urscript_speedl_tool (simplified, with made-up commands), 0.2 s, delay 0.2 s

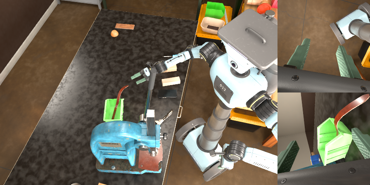R -127 1366 973, -91 32 -26, 26 93 25, 100. L 337 1250 344, -10 99 4, 28 -1 96, 51. Camera 1537, -6 84 53, 100 8 0

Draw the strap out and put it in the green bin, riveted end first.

halt
